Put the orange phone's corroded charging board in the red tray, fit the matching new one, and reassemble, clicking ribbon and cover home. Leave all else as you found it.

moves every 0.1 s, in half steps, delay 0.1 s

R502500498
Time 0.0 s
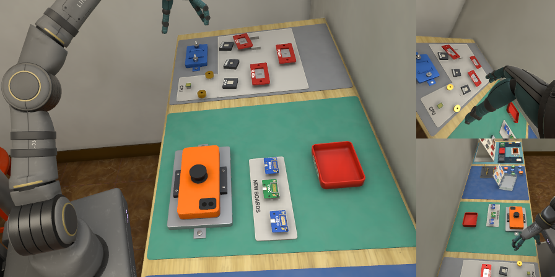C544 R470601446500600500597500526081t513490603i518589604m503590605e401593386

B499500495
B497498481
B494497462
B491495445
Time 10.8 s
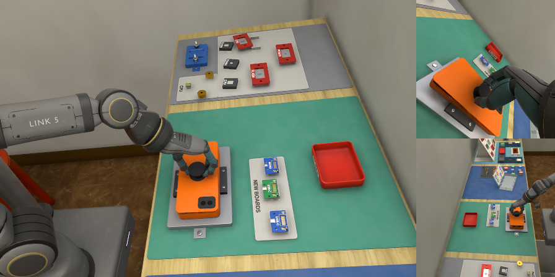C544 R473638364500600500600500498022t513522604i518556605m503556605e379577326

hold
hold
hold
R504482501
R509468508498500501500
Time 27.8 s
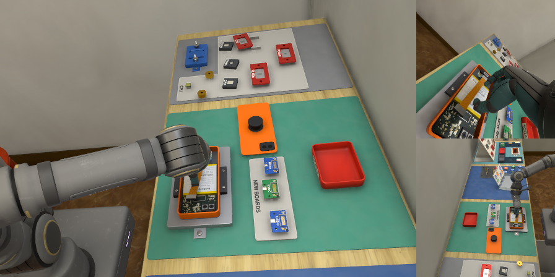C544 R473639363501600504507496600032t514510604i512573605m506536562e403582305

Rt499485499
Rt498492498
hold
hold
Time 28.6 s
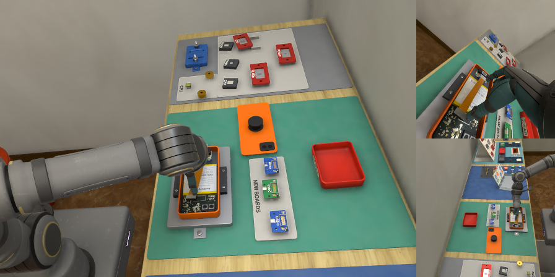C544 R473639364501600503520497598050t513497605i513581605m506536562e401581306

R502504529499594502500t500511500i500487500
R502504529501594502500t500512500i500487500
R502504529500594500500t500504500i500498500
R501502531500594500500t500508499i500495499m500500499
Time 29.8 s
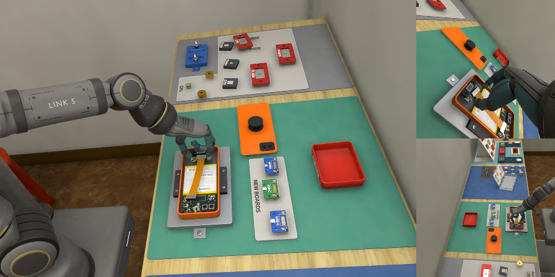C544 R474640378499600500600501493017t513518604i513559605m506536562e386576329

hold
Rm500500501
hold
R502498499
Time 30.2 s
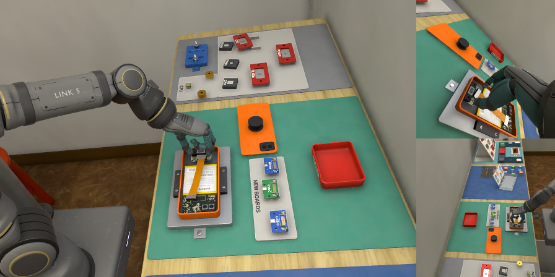C544 R474640379501600500598499480017t513519604i513560605m505536563e389575332

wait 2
R502508499501496502500
R504516501499494502500
R504520501
R502518499
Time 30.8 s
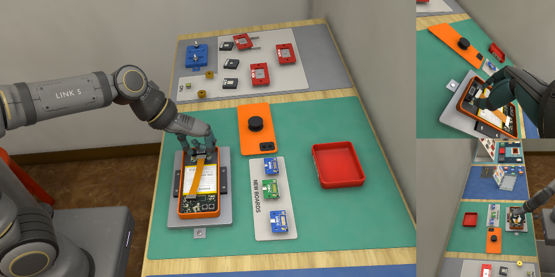C544 R474641379500600500598500482017t513519604i513560605m505536563e389575332

R502512499
hold
hold
hold
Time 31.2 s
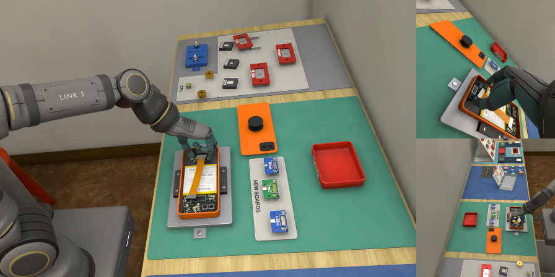C544 R474643379500600500599500483017t513519604i513560605m505536563e390575333

hold
hold
Rt500505500i499496500
hold
Rt500505500i500496500
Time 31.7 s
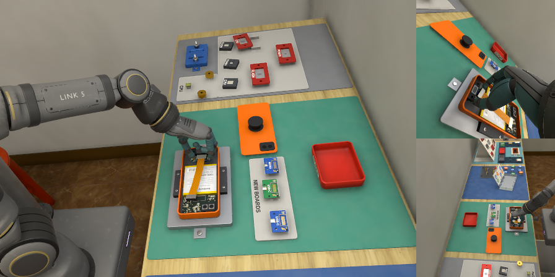C544 R474643379500600500599500483016t513520604i513560605m505536563e390575333

Rt500503500i500495500
Ri500498500m500500499
Ri500498500m500500498
Rt500503499i500497499
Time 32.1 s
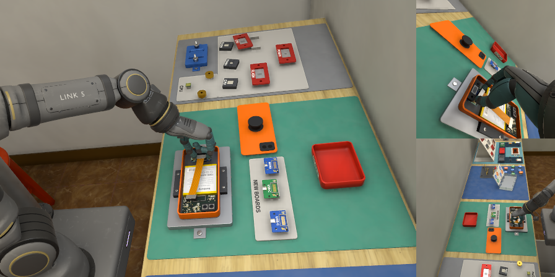C544 R474643379500600500599500483009t513524605i513555605m506536562e390575333

Rm500500498
hold
hold
R499500498500496500500i500499500m500500499
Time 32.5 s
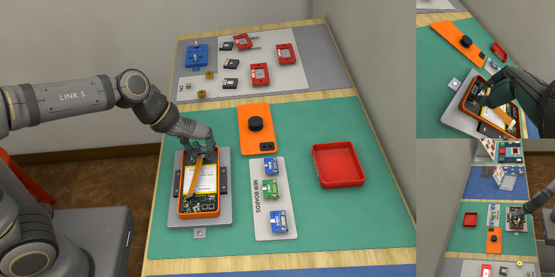C544 R474643379500600500599500483007t513526604i513554605m506536560e390575333

R499500498500492500500
R499500498500488500500
R500500500500486500500
R500500500500484500500
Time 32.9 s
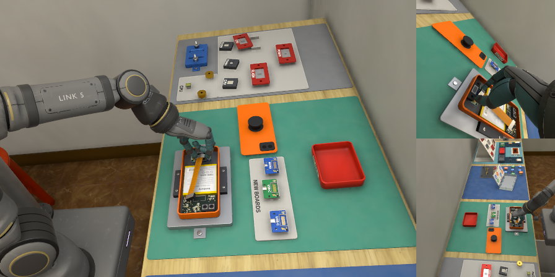C544 R474643379500600499599500486006t513526604i513553605m506536559e389575332

R498500501500484500500
R498500501500484500500
R500500500500486500500
R500500500501490502500
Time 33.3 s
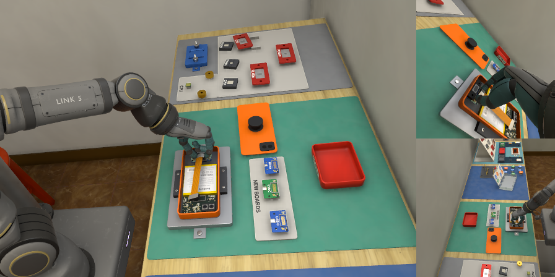C544 R474643379500600499600500494006t513526604i513553605m506536559e388575331

hold
hold
R501498498502498499500
hold
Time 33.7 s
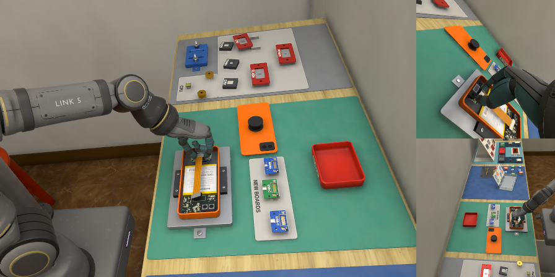C544 R474643380499600499600501498006t513526604i513553605m506536559e388575331

hold
R502500499500500500500
hold
R500500500500498500500
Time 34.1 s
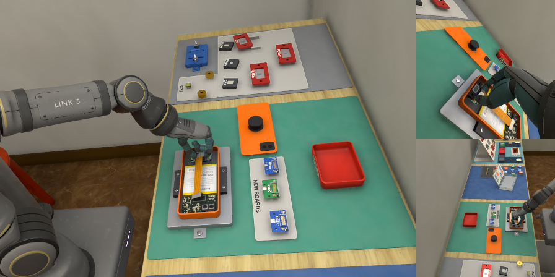C544 R474643379500600500600500499006t513526604i513553605m506536559e387575331

R498500499500494500500
hold
hold
hold
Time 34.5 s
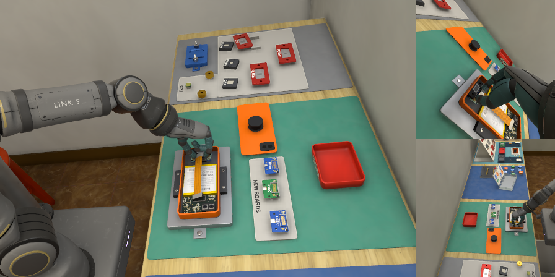C544 R473643380500600500600500501006t513526604i513553605m506536559e387575331

hold
hold
hold
Rt500499500i500501500m500500501
Rt500495501i500505501m500500502
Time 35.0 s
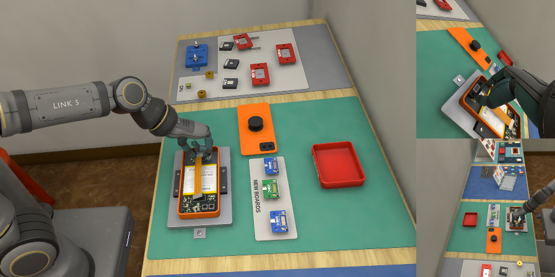C544 R473643380500600500600500502006t513526604i513553605m506536559e387575330

Rt500492501i500507501
Ri500506500m499500502
hold
Rm500500501
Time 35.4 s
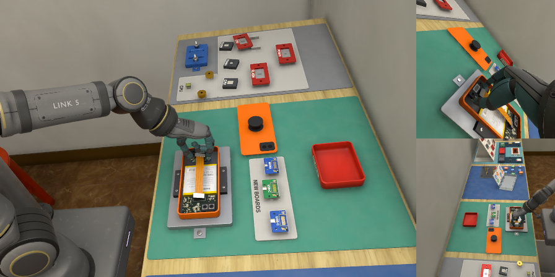C544 R473643380500600500600500502016t513519605i513560605m505536562e387575330

hold
R500498500
R500488500
R500476500
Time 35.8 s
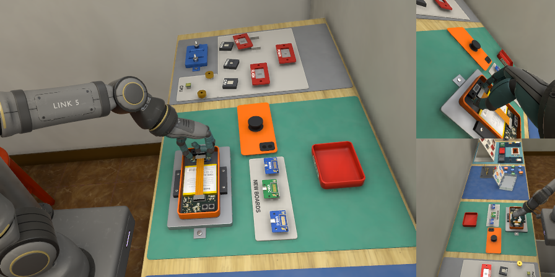C544 R473643380500600500600500501017t513518605i513560605m505536562e387575330

R501476498
hold
R501492498
hold
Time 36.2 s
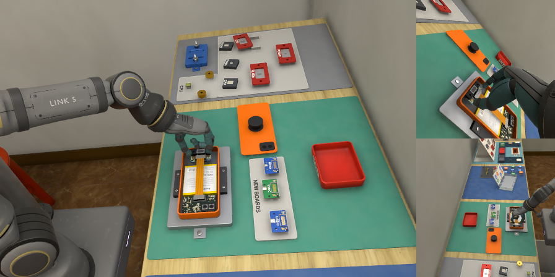C544 R473640379500600500600500502017t513518605i513560605m505536562e386576330

hold
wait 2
Rt500497500i500504501
Rt500488501i499513501
Rt500478500i500521500
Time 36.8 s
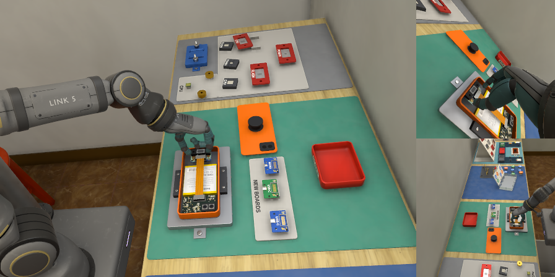C544 R473640380500600500600500502020t513517605i513563606m505536562e386576330

Rt500476499i500521499
Rt500482498i500516498
Rt500490498i500508498
hold
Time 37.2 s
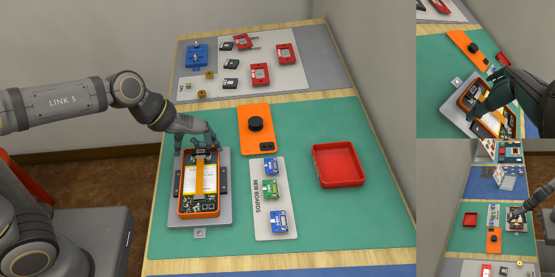C544 R473640380500600500600500502057t513492604i512587604m505536562e386576330

hold
Rt500502501i500497501
Rt500508501i500492498
Rt500511497i500488491
Rt500511494i500489488
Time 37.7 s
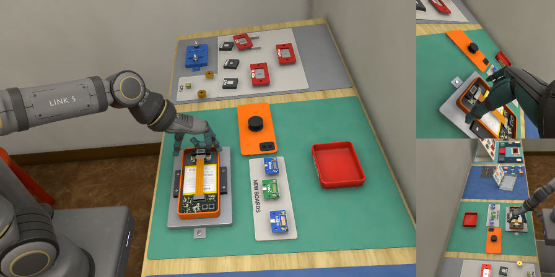C544 R473640380500600500600500502055t513492604i512582606m505536562e386576330

Ri501491488
Rt501503495i501490494
Rt497498492i501490497
Ri501490499
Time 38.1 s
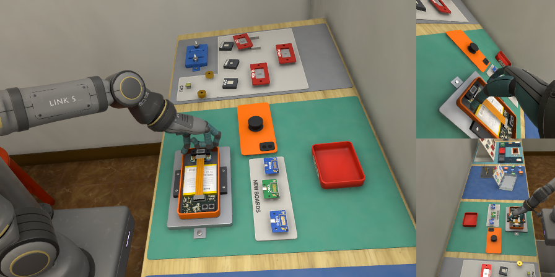C544 R473640380500600500600500502031t514508606i513567592m505536562e386576330

Rt499499488i502488500
Rt500506492i501495500
Rt500510495i500495500
Rt501511497i500497500
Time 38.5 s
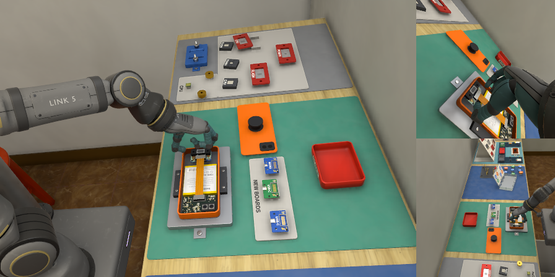C544 R473640380500600500600500502024t513509593i515555592m505536562e386576330

Rt501510499
Rt501510500
Rt500503500i500499499
Rt500500499i501496498m500500499
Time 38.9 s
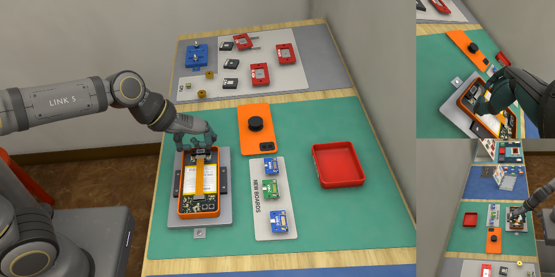C544 R473640380500600500600500502010t514522591i515552592m505536562e386576330

Rt500501500i500500501m499500500
Rt501503500i500501501
Rt500504500m500500501
Rt500501499i500499499
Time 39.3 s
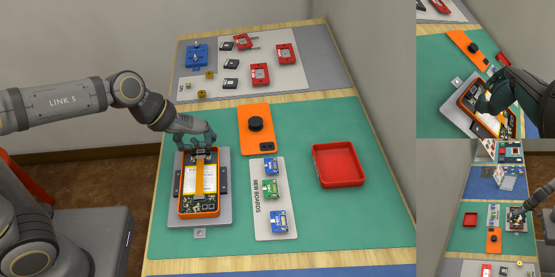C544 R473640380500600500600500502007t514524591i515551592m505536562e386576330

R501500496t500503498i500496498m500500498
R500500479500502500500t500499500i500499500m500501500
R500500458499502498500t500502499i500498499m500500499e484502480
R502504433501504496500t500500501i500502501m500500501
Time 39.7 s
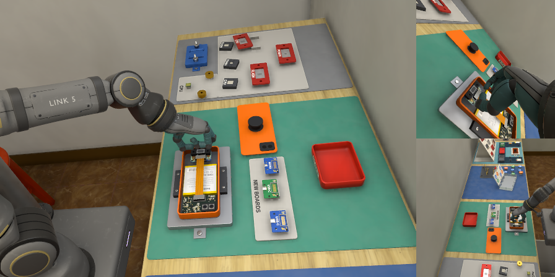C544 R473640379500600500600500501004t515527589i515549591m505536561e386576330

R501508418500504494500t500501501
R502520427501506496500
R502528448501506496500
R500528471499504498500
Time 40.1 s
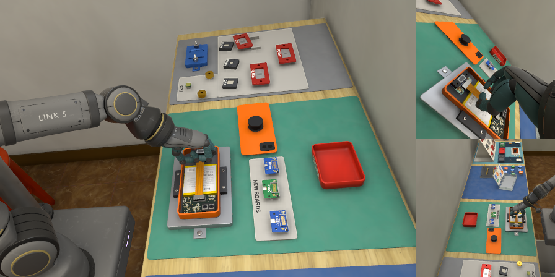C544 R473641369502600500600498499004t515527590i515551592m505536562e381576326

hold
hold
hold
hold
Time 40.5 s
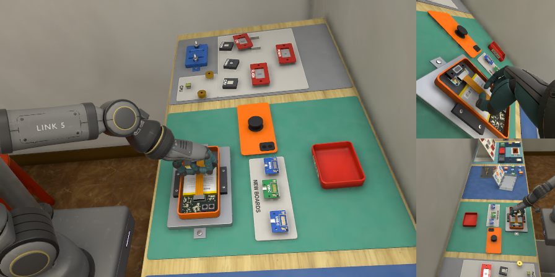C544 R473644366503600500600497498004t515527590i515551592m505536562e380577325

hold
Rt500505500i500495500
hold
Ri500495500
Rt500503500i501495500
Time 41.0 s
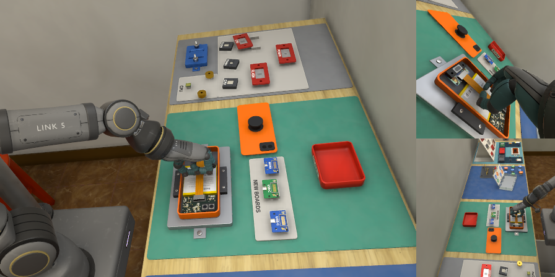C544 R473645366503600500600497498000t515531590i515547592m505536562e380577325

Rt500503500i501495500
Rt500503500
R502502499t500504500
R501508498t500501499i500497498
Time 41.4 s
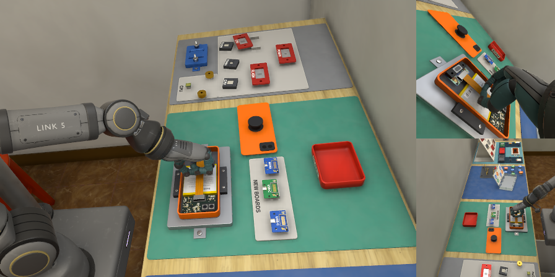C544 R473645366503600500600497498000t515533591i516543592m505536562e380577325

R501512498t500502498m500500498
R499514498
R500512500i501497498m500500497
R500512500
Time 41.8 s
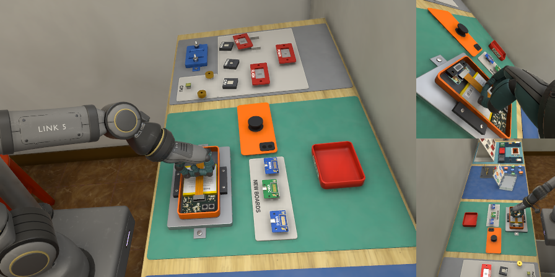C544 R473646366503600500600497498000t514534590i516542591m505536560e381576326

R500512500500500500500t501506497i501495497m500500498
Rt501509496i501492496m500500498
Ri502491496m500500497
Rt502509496
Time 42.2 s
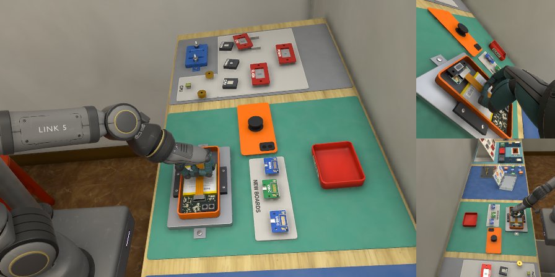C544 R473646366504600500600496498000t514534590i516542590m505536558e381576326

Ri502491495m500500497
hold
Rm500500498
R499506498m500501498
R499502498
R499496498
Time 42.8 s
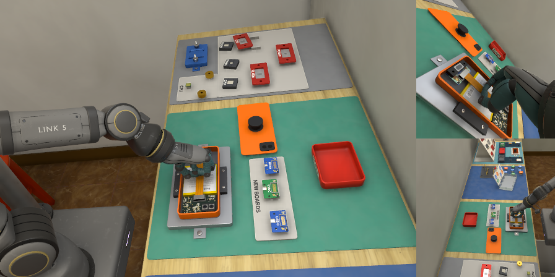C544 R473646366504600500600496498000t514534590i516542591m505537554e381576326

R499490498
R499486498t502509495
R502488499
hold
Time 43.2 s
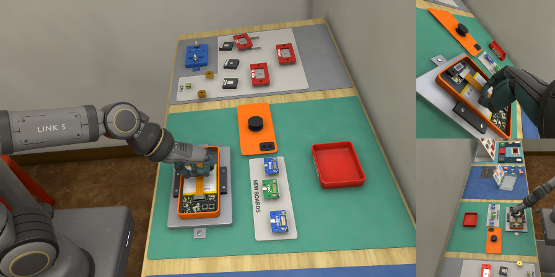C544 R473645366503600500600497498000t514534590i516542591m505538553e380577326

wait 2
Ri502492495
Rt501506497i501496497m500500502
Rt501499499i500503499m500499503
Rt501494500i499509500m500499507
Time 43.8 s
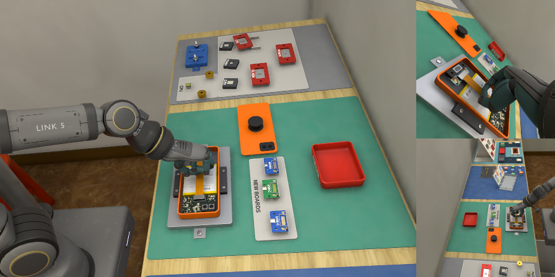C544 R473645366503600500600497498000t514534590i516542591m505537554e380577326

Rt500493501i499509501m500499505
hold
Rt500497500m500500504
Rt500499500
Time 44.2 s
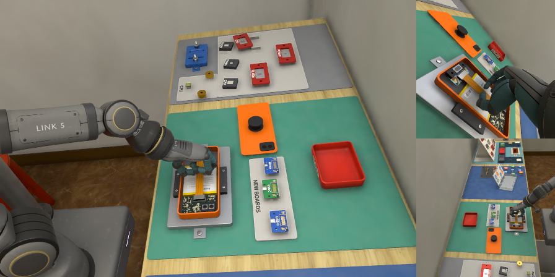C544 R473645366503600500600497498003t514528591i515551592m505536559e380577326

hold
Ri500499500
Rt500501500
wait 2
R501502498
R501506498
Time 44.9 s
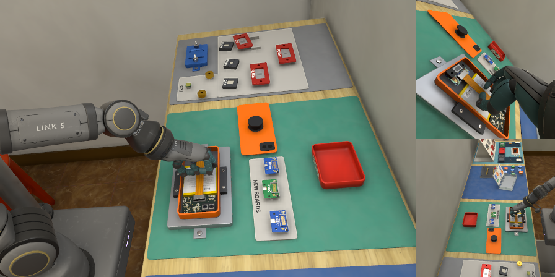C544 R473645366503600500600497498003t515528591i515551592m505536562e380577326

R501510498
R502514499
R502514499
R502512499
